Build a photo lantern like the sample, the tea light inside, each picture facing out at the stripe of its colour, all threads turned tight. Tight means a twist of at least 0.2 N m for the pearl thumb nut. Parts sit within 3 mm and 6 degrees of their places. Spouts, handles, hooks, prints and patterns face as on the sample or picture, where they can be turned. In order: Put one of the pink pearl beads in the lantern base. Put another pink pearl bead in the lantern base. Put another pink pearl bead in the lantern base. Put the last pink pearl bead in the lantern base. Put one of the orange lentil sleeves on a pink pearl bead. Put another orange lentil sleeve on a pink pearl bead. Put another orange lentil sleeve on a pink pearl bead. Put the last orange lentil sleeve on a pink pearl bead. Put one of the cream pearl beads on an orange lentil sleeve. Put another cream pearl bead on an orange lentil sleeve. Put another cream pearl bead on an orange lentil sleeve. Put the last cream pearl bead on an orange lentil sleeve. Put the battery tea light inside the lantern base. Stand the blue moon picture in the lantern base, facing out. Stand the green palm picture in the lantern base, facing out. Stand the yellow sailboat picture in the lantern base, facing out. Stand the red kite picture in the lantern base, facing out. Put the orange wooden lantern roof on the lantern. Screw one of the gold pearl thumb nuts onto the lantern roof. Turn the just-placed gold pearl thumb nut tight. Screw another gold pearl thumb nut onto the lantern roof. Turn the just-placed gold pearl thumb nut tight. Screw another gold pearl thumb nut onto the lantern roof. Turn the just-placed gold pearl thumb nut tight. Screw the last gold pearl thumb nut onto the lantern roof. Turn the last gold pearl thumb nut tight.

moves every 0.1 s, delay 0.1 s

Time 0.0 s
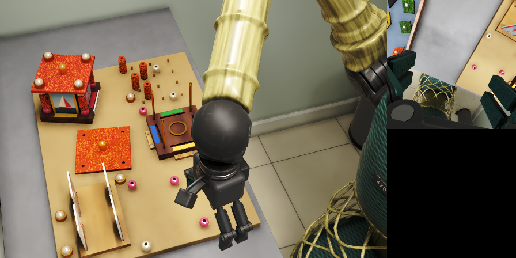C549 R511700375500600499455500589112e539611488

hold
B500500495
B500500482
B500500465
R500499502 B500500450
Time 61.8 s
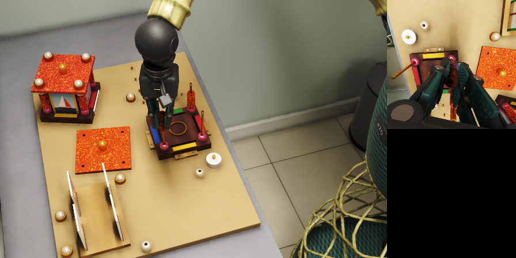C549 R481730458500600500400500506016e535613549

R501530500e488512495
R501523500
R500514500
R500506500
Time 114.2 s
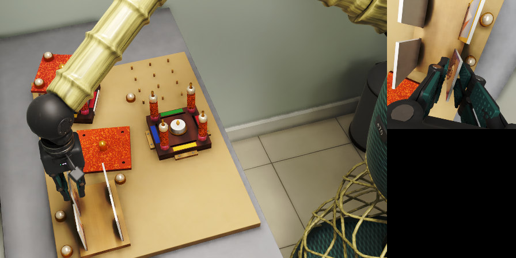C549 R433741418500600500405500470020e508641502

hold
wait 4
R501498499
R501490499
R501479500500501500500
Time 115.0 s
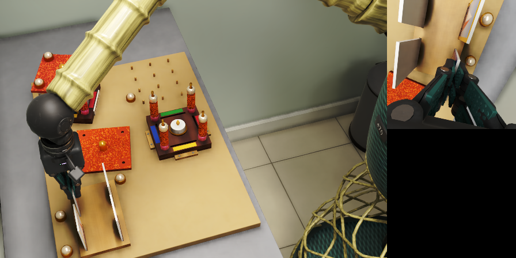C549 R433741418500600500405500470003e508641502

R504467504500508500500
R508461510500517500500e512474511
R515456519500531500500e519463518
R522456526500544499500e525455520
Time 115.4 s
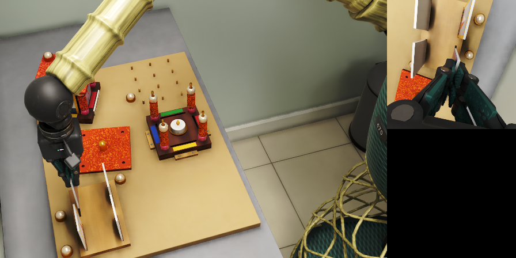C549 R434729420499600499402499482003e511633504

R526462530500551499500e529453519
R528473531500553499500e531456516
R527481531500554499500e532459512
R526484531501554499500e532461508
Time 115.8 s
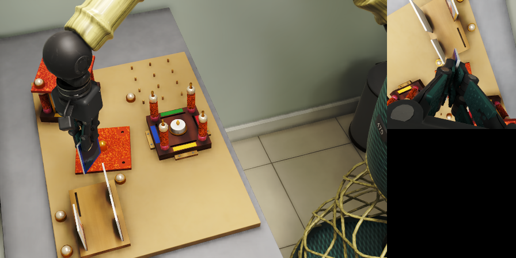C549 R445713432499600499414500550003e523613513

R526486532501553499500
R527488532500554499500
R527489531500554499500
R526489531501553499500e537466494
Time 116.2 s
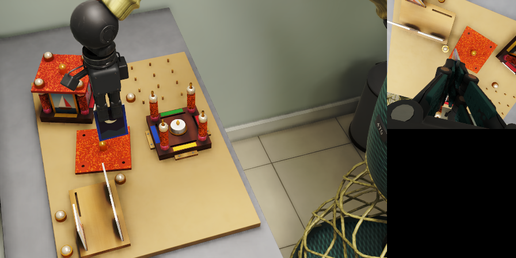C549 R456707445499600499476501597003e538596516

R526490530501553499500e537469491
R527492531501553499500e538470486
R527496531501553499500e537472481
R526500528500552500500e533477477
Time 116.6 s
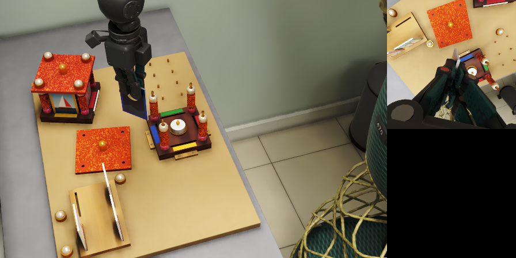C549 R468703459500600499553501585003e555582512

R521512524500544500500e522485477
R516524519501533500500e507495479
R508537510501518499500
R502543503
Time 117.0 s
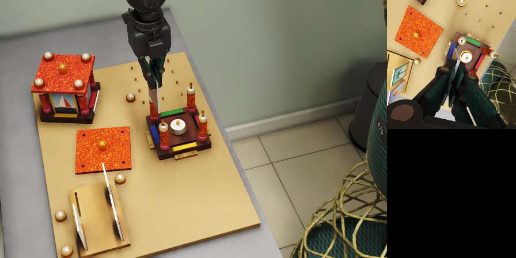C549 R477708469499600499594501535003e565575503

R500535500
R500520500
R501507500500500501500
hold
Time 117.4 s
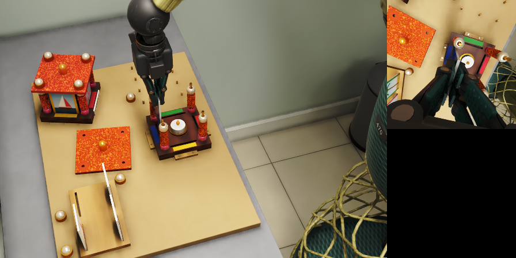C549 R477723470500600500595500530003e557580500

hold
hold
R500515499
R501529498
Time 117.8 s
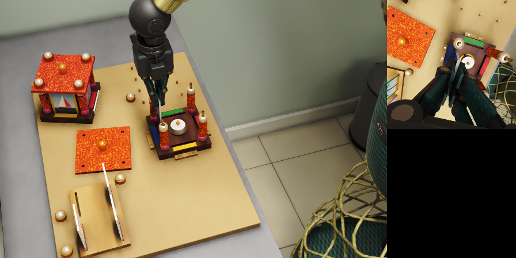C549 R477723470500600500595500530003e557580499

R500531498
R500522499e487510497
R501513500e491507500
R501507500e495504499
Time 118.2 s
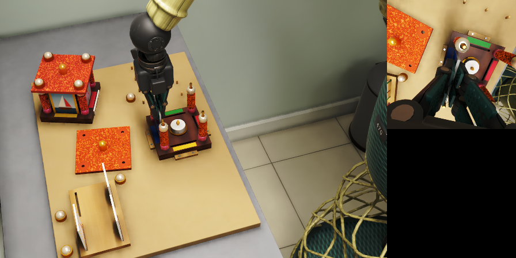C549 R477735470500600500595500530003e550585497

R500503500e498502499
Re499501500
R500500500
hold
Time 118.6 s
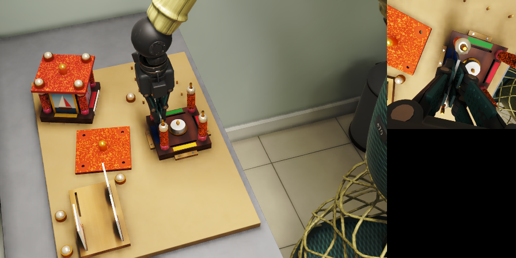C549 R478737470500600500595500530003e549586496

R500501499
R500504499
R500507499
R500506500
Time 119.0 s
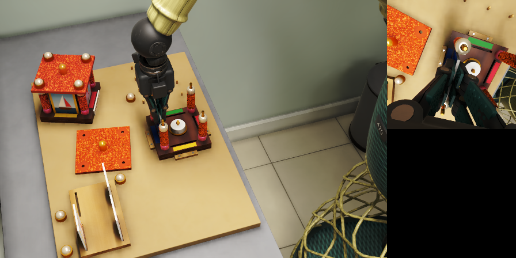C549 R478737470500600500595500530003e548586496

hold
hold
hold
R500499499500500500522
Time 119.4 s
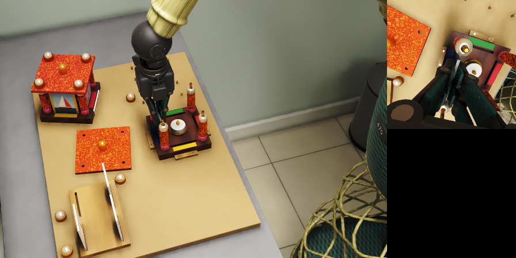C549 R477739470500600500595500530003e547587496

hold
hold
hold
R500499500
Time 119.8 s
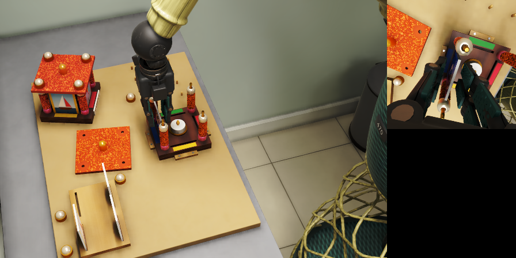C549 R477739470500600500595500530028e548587496

R500497500
R501489500
R501478500
R498470496
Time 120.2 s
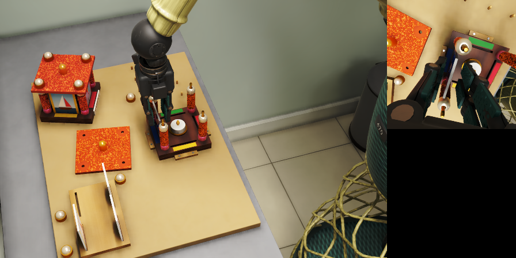C549 R477737470500600500595500530028e549586496

R494468489e514490501
R487474477e506496492
R479484463e495505480
R473494452e485513471
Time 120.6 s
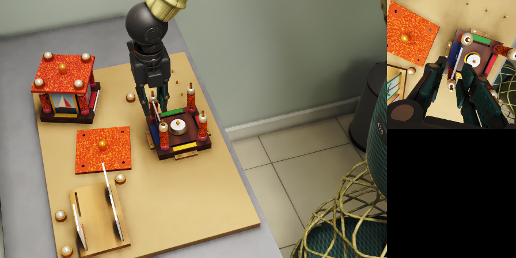C549 R475724465500600499595501530028e554582496

R471501449e480518468
R471506449e478521468
R471509449e478525467
R473512452e479526469
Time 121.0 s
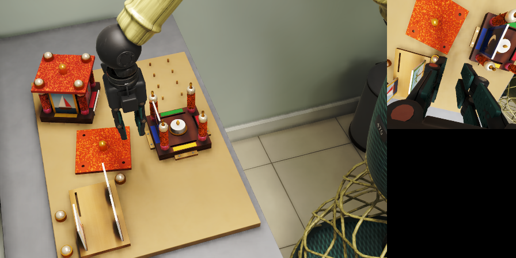C549 R463723444500600500595500530028e547589482

R477515457e481525472
R483514468e485520479
R491511482
R496506494
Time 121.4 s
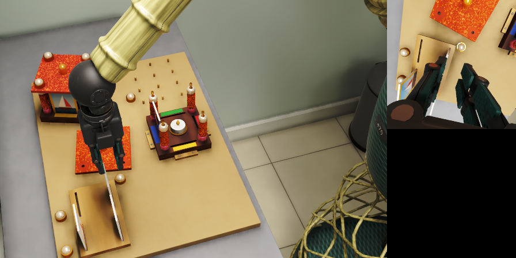C549 R453729426501600500595499530028e539600470

R499502499
hold
hold
hold
R500511500
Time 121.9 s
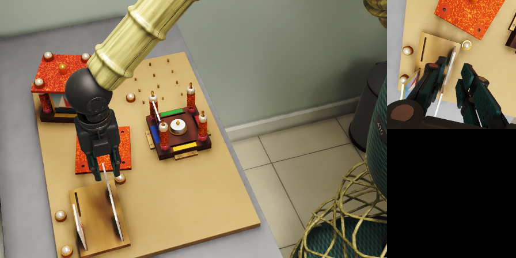C549 R452731424500600500595500530028e537601468

R499522500
R499527500
R500522500
R501512500
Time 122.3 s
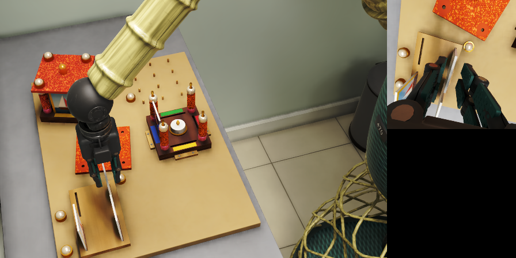C549 R451738424500600500595500530028e535605467

R501503500
hold
R500500499500499500500
R500500499
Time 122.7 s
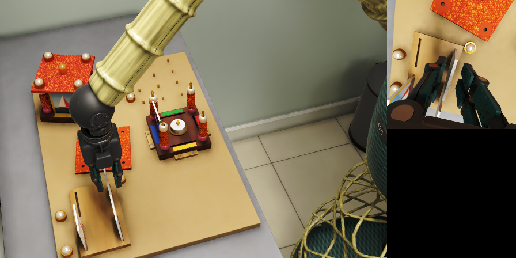C549 R452741424500600499595500530028e533607466

hold
R501500500500500500472
hold
hold
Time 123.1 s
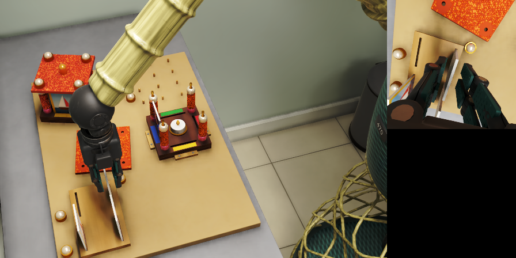C549 R452742424500600499595500531023e533607466

hold
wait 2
R500498500
R500489500
R500478500e507489507
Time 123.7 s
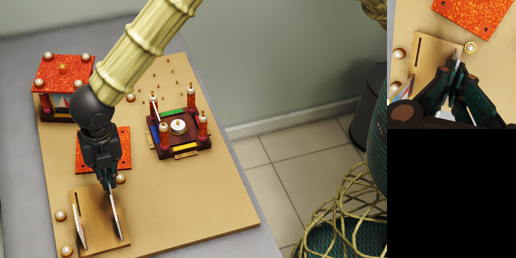C549 R452741424500600500595500531003e533607466

R503468504500497500500
R506461511500492500500
R512455522500485500500
R517452531500478500500
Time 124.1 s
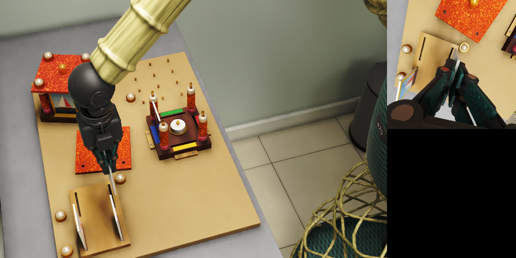C549 R453727427499600499592501539003e538599471

R523457541500470499500e522471558
R527466549500464499500e521476569
R529476553500462499500e521482573
R531480555501460499500e521487575
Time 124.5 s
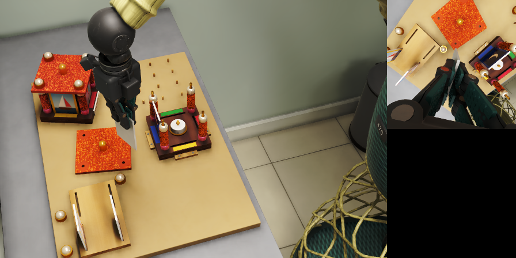C549 R463710445499600499565502576003e548587494

R532483556501459499500
R531486556501459499500
R532493557500458499500
R530499555500460499500e523512575
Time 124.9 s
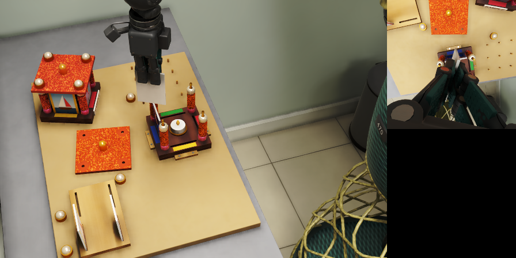C549 R477703469499600499510501600003e558583527

R523512542501470500500e513515556
R515525527501480500500
R507539511501490499500
R503544503
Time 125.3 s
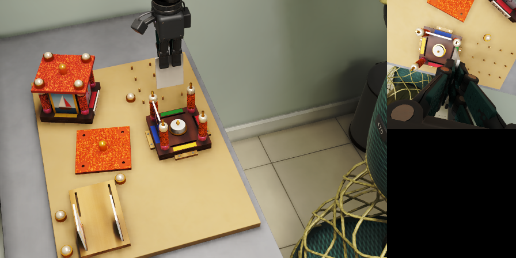C549 R485710486499600499470501595003e564588551

R501535500e482509493
R501520500
R501507500
R500501500
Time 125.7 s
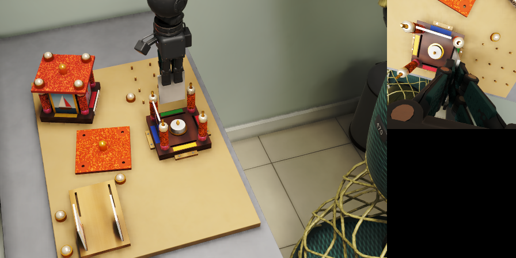C549 R486723486500600499470501595003e557592550

R500500498
R500500499
hold
hold
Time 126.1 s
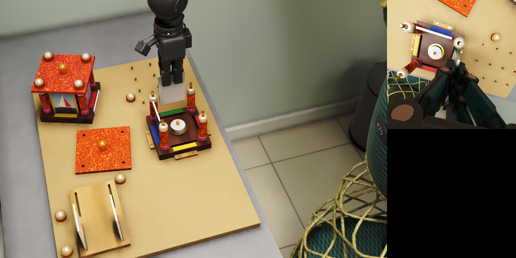C549 R486723486500600499470501595003e557592549

R500515500
R500530500
R500531500e483511496
R500521500e488509498
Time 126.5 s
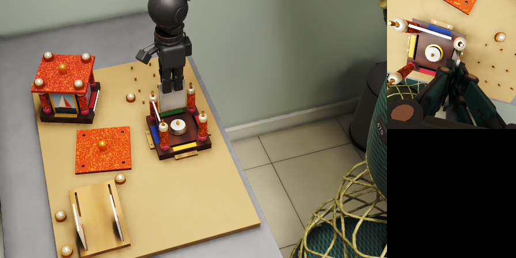C549 R486731486500600499470501595003e553594547

R501513500e492505498
R501507500e496503498
R500504499e498501499
Re499501499
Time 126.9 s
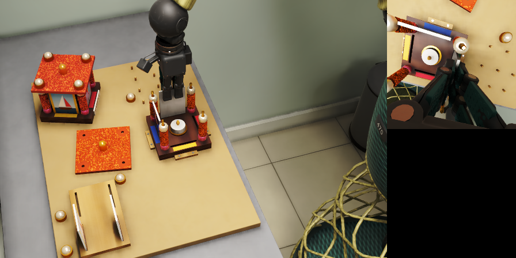C549 R486737486500600499470501595003e550597547

hold
hold
R501503500
R501507500
R500506500
